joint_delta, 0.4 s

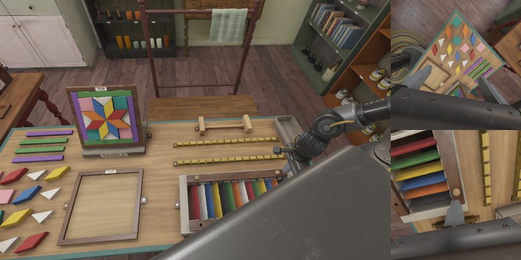R joints 58 83 -113 112 -36 -21 -139, 261 -496 97, 0 0 -100, 92 -38 0, 0. L joints 117 32 -135 51 -82 35 -162, 642 514 430, -2 0 -100, 99 11 -2, 110. Torso joints 911. Camera 144 3 803, 52 -30 -80, -46 -89 3

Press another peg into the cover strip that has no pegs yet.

R436576458429627589369527 L495498498493502502501500
